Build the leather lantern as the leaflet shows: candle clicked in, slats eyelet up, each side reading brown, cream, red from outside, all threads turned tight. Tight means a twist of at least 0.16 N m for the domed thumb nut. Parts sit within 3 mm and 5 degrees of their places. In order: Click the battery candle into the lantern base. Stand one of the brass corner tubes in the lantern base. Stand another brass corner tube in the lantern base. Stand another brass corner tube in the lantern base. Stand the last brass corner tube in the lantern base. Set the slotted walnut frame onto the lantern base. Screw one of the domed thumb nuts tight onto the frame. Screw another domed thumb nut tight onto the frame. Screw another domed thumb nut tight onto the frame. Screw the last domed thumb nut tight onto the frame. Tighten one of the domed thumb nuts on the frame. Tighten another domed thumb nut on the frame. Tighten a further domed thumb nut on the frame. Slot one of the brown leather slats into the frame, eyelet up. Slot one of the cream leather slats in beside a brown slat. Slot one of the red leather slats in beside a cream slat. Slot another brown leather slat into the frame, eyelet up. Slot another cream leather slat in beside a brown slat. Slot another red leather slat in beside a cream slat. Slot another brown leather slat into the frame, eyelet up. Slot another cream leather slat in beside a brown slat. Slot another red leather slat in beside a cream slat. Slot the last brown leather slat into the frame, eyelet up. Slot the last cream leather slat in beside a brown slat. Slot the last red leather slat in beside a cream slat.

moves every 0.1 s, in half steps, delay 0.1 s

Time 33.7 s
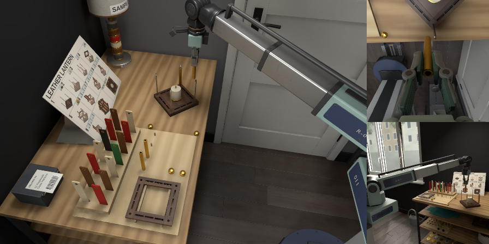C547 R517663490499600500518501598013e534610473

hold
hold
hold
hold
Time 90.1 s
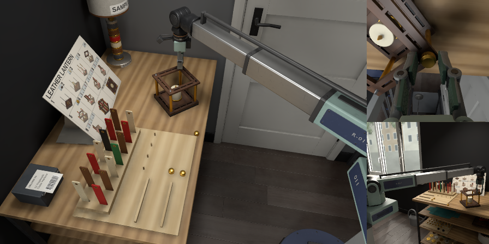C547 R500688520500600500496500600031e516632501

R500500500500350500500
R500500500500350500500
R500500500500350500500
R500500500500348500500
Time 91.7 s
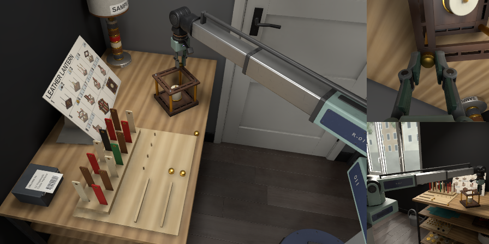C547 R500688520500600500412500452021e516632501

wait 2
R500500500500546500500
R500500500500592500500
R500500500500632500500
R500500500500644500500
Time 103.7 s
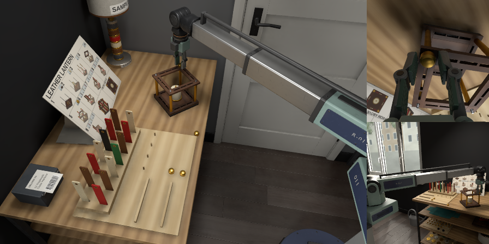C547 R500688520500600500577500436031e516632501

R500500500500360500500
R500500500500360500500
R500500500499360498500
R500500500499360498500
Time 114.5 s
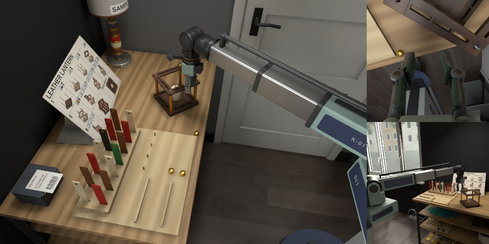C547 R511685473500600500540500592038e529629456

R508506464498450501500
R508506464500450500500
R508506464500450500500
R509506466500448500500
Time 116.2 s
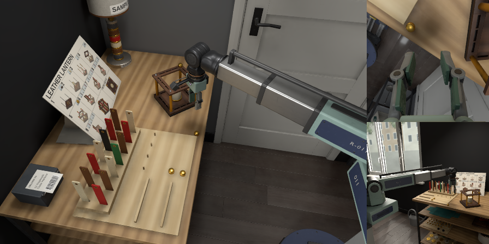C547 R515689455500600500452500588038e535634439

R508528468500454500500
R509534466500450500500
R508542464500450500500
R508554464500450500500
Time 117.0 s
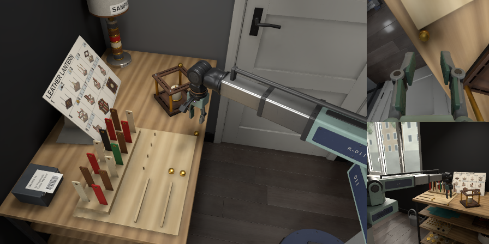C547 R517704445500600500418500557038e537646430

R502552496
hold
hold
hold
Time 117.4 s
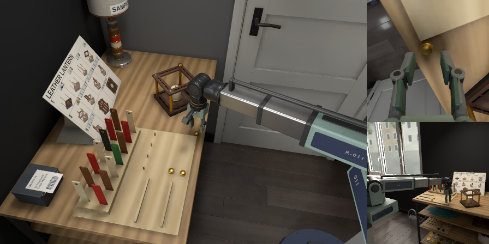C547 R518715444500600500414500551038e538655429

hold
R500516500
R500532500
R500546500
R502546499
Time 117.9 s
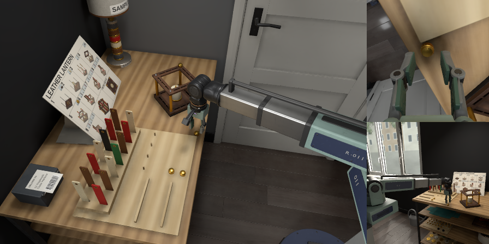C547 R518718444500600500414500551038e538659429

R502534499
hold
hold
R500502500500500500474
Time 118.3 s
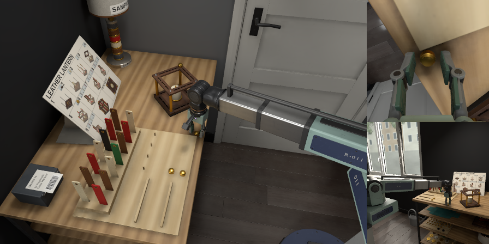C547 R518723444500600500414500551038e538662429

hold
hold
hold
hold
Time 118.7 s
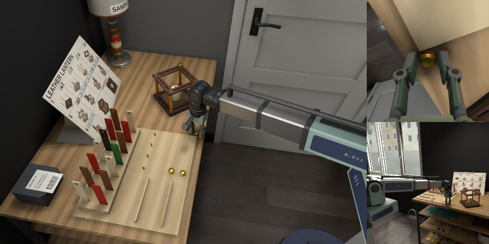C547 R518723444500600500414500551022e538662429

hold
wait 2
R499474503500498500500
R499448510500494500500
R500414529500482500500
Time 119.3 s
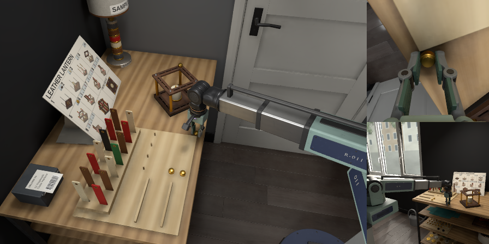C547 R518723444500600500414500551022e538662429

R499396550500468500500
R500396569500456500500
R499406579500450500500
R498418582500448500500
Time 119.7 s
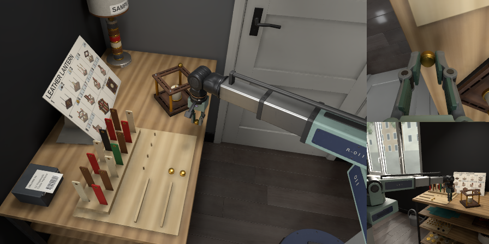C547 R518706452500600500406500535022e537646438

R498428585500448500500
R497434583500448500500
R498440585500448500500
R498444582500446500500
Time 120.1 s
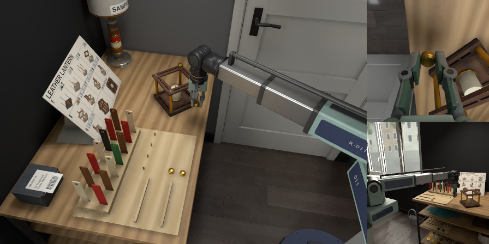C547 R518695464500600500400500510022e537638447

R499446584500446500500
R499446584500446500500
R498448585500448500500
R497454583502448499500
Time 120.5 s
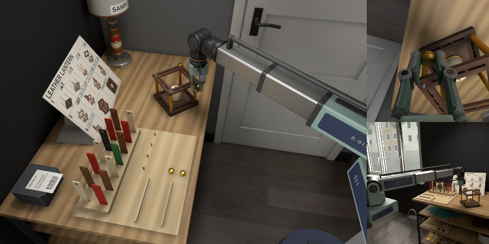C547 R518686477500600500402500480022e536631460

R498466578502450499500
R498496559502462499500
R501522538500476500500
R499528517
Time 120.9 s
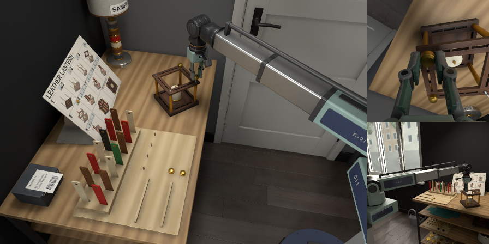C547 R517681490500600500412500453022e534626473

hold
hold
R500502500
hold
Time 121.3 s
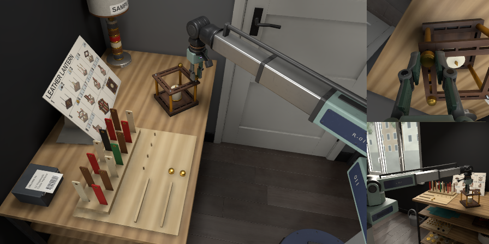C547 R517684492500600500413500450022e534628473

hold
R502502499
R502504499
R502510499
R500516500
R500516500
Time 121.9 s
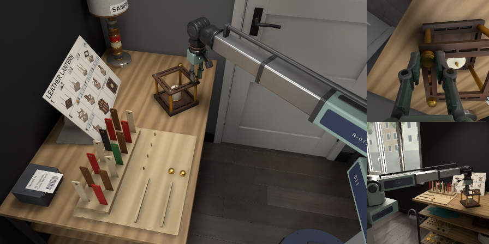C547 R517685492500600500413500450022e534629473

R500514500
R500508500
hold
hold
R500504500500546500500
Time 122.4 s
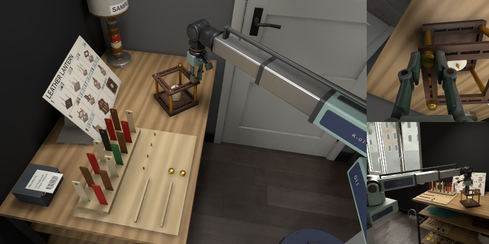C547 R517687492500600500413500450022e534631473

R500504500500592500500
R500504500500632500500
R500504500500646500500
R500504500500650500500
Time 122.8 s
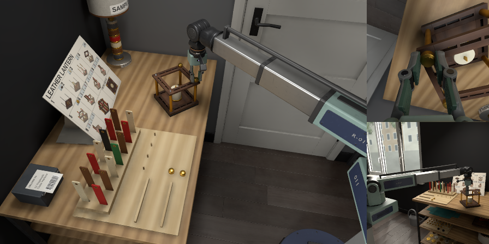C547 R517687492500600500400500495022e534631473

R499504498500652500500
R499504498500652500500
R499504498500652500500
R500504500500652500500
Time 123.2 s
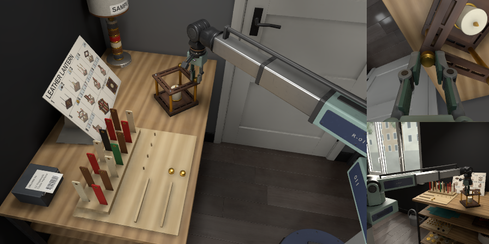C547 R517687492500600500422500562022e534631473

R500504500500652500500
R500504500500654500500
R500504500500654500500
R499504498500652500500
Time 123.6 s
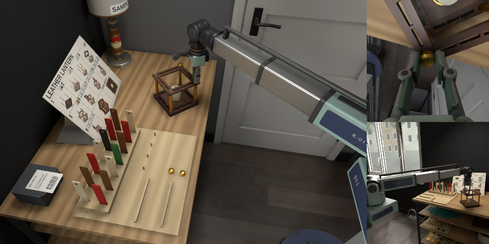C547 R517687492500600500494500600022e534631473

R500504500500652500500
R500504500500652500500
R500504500500652500500
R500504500500652500500
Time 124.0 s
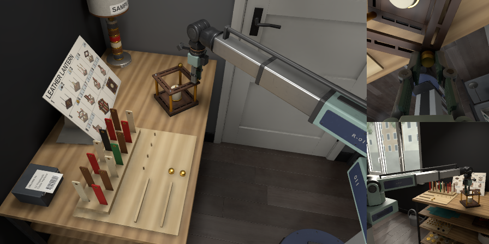C547 R517687492500600500570500572022e534631473

R500504500500652500500
R500504500500654500500
R500504500500654500500
R500504500500652500500
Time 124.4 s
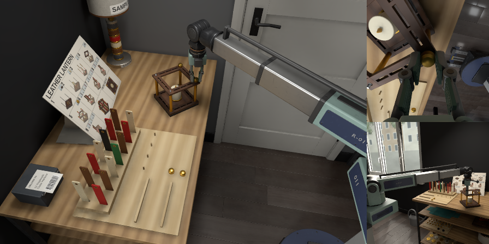C547 R517687492500600500600500497022e534631473

R500504500500652500500
R500504500500652500500
R500504500500652500500
R500502500500652500500
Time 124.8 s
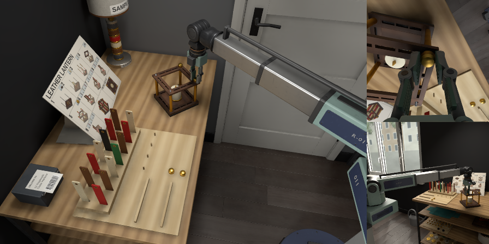C547 R517687492500600500556500417022e534631473

R500502500500652500500
R500502500500654500500
R500502500500646500500
R500502500500606500500
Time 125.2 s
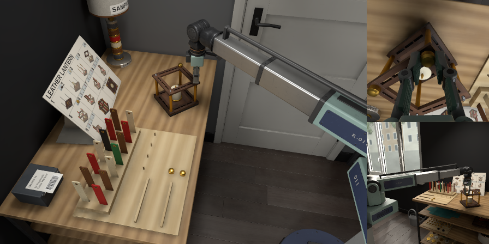C547 R517687492500600500486500401022e534631473

hold
hold
hold
R500502500500502500500
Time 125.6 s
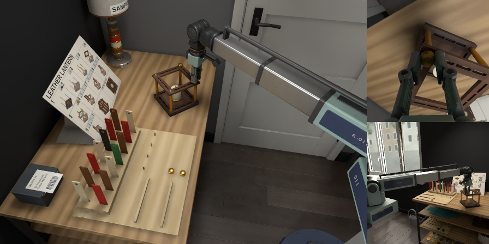C547 R517687492500600500444500417022e534631473

hold
hold
R500502500500500500510
R500502500500500500509
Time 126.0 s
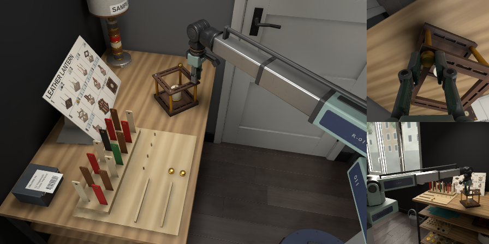C547 R517687492500600500443500418022e534631473

R500500500
hold
hold
hold
hold
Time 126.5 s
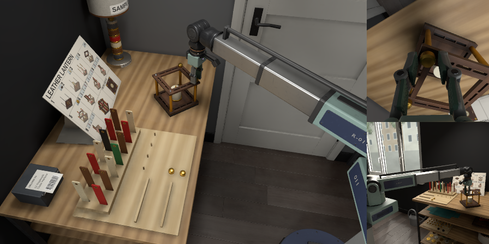C547 R517687492500600500443500418031e534631473

R500500500500454500500
R500500500500408500500
R500500500500368500500
R500500500500354500500
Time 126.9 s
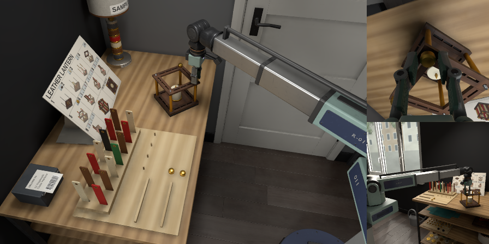C547 R517687492500600500477500403031e534631473

R500500500500350500500
R500500500500350500500
R500500500500350500500
R500500500500350500500
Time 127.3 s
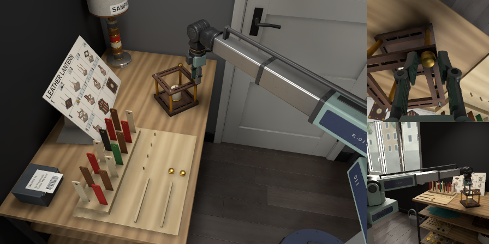C547 R517687492500600500548500412031e534631473

R500500500500348500500
R500500500500348500500
R500500500500348500500
R500500500500350500500
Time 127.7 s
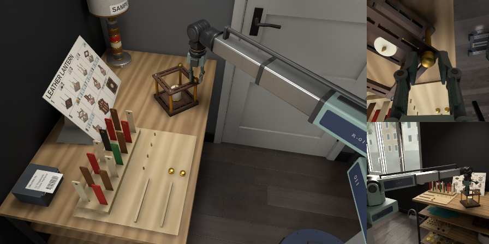C547 R517687492500600500597500476031e535631473

R500500500500350500500
R500500500500350500500
R500500500500350500500
R500500500500348500500
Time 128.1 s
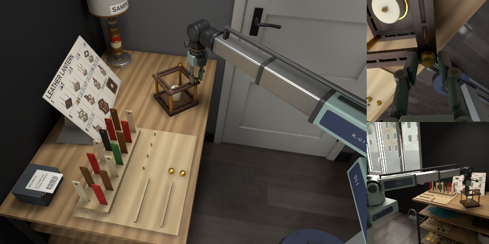C547 R517687492500600500577500564031e535631473

R500500500500348500500
R500500500500348500500
R500500500500350500500
R500500500500350500500
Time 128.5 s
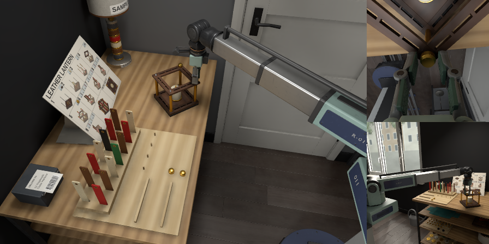C547 R517687492500600500504500600031e534631473

R500500500500350500500
R500500500500348500500
R500500500500348500500
R500500500501348502500
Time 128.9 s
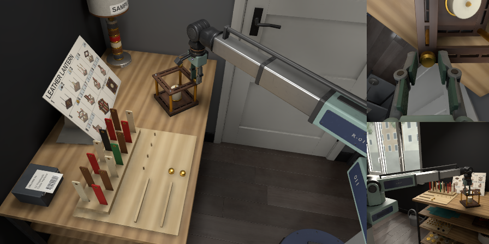C547 R517687492500600500436500577031e534631474

R500500500501350502500
R500500500500350500500
R500500500500350500500
R500500500500356500500
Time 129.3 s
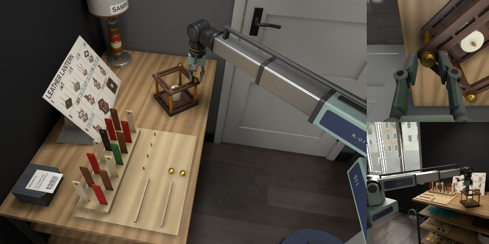C547 R517687492500600500400500494031e534631473

R500500500500396500500
R500500500500440500500
hold
R500500500500492500481
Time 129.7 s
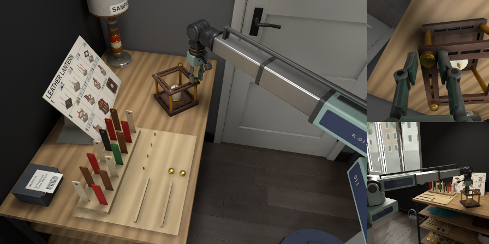C547 R517687492500600500413500451031e534631473

hold
hold
hold
hold
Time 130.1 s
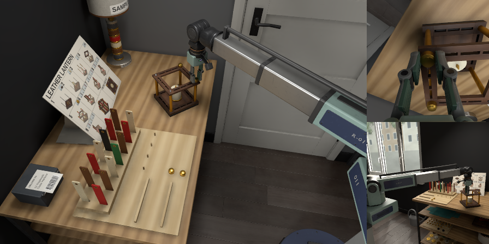C547 R517687492500600500414500450022e534631473

hold
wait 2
R500500500500548500500
R500500500500594500500
R500500500500632500500
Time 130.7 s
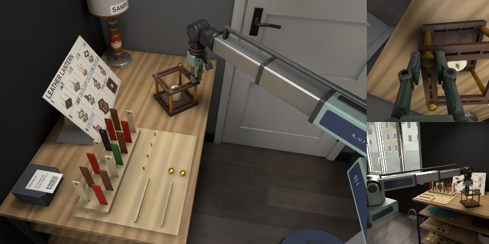C547 R517687492500600500409500459022e534631473

R500500500500644500500
R500500500500648500500
R500500500500650500500
R500500500500652500500
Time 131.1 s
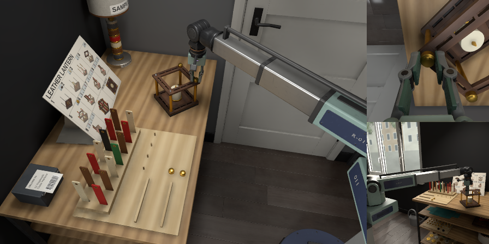C547 R517687492500600500403500526022e534631473

R500500500500652500500
R500500500500652500500
R500500500500650500500
R500500500500650500500
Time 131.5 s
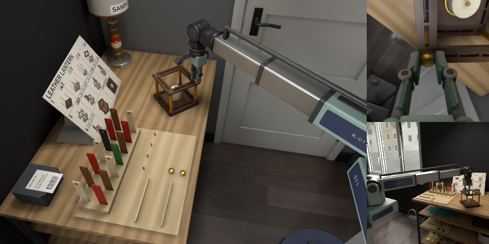C547 R517687492500600500464500593022e535631473

R500500500500650500500
R500500500500652500500
R500500500500652500500
R500500500500652500500
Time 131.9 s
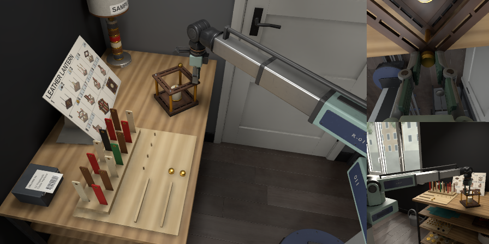C547 R517687492500600500535500594022e535631473

R500500500500650500500
R500500500500650500500
R500500500500652500500
R500500500500652500500
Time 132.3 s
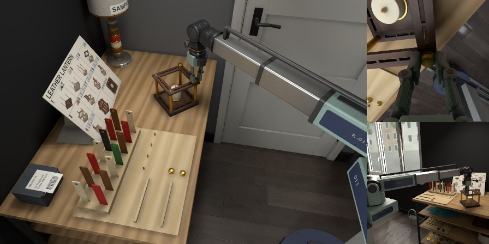C547 R517687492500600500593500537022e534631473

R500500500500652500500
R500500500500650500500
R500500500500650500500
R500500500500650500500
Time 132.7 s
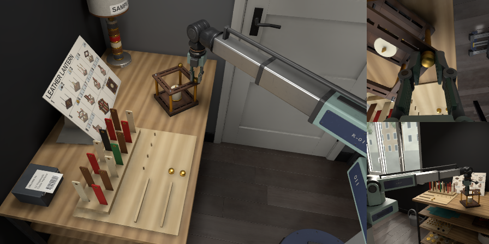C547 R517687492500600500590500456022e534631473

R500500500500652500500
R500500500500652500500
R500500500500652500500
R500500500500650500500
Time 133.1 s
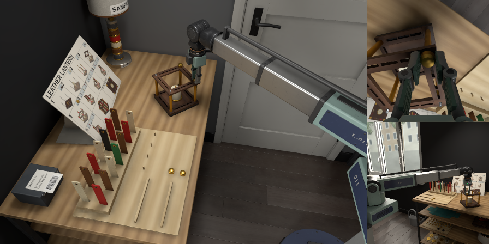C547 R517687492500600500527500404022e534631473

R500500500500644500510
R500500500500604500509
R500500500500560500500
hold
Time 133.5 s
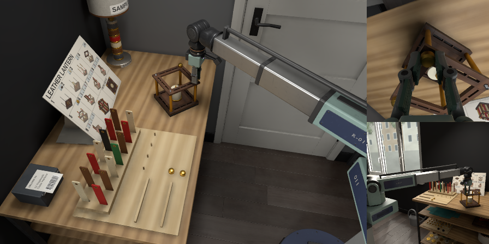C547 R517687492500600500452500412026e534631473

hold
hold
hold
R500500500500454500500
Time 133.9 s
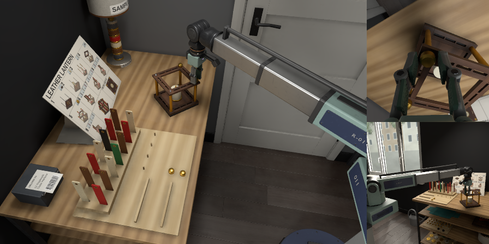C547 R517687492500600500443500418031e534631473

R500500500500408500500
R500500500500368500500
R500500500500354500500
R500500500500350500500
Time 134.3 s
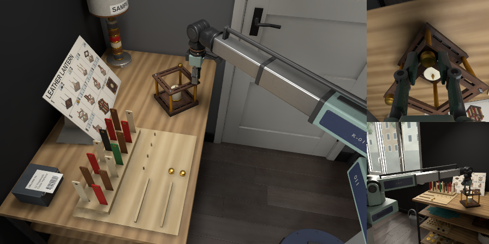C547 R517687492500600500478500403031e534631473

R500500500500350500500
R500500500500350500500
R500500500500350500500
R500500500498350501500
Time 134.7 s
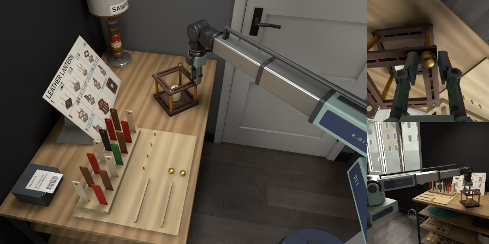C547 R517687492500600500557500418031e534631473

R500500500498348501500
R500500500500348500500
R500500500500348500500
R500500500500350500500
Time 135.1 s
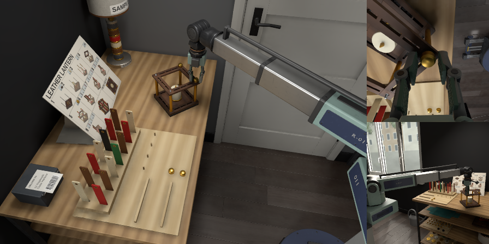C547 R517687492500600500599500487031e535631473

R500500500500350500500
R500500500500350500500
R500500500500350500500
R500500500500348500500
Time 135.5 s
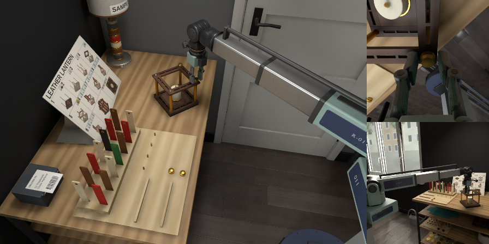C547 R517687492500600500577500564031e534631473

R500500500500348500500
R500500500500348500500
R500500500500350500500
R500500500500350500500
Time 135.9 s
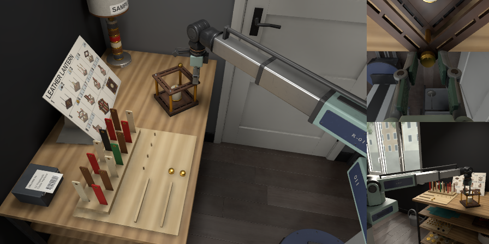C547 R517687492500600500504500600031e534631473

R500500500500350500500
R500500500500348500500
R500500500500348500500
R500500500500348500500
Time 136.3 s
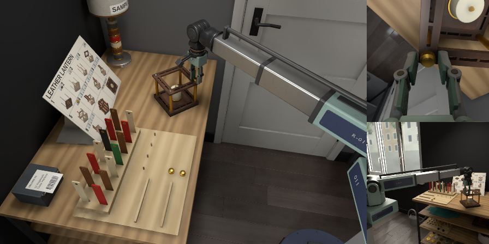C547 R517687492500600500429500570031e534631473

R500500500500350500500
R500500500500350500500
R500500500500358500500
R500500500498396501500
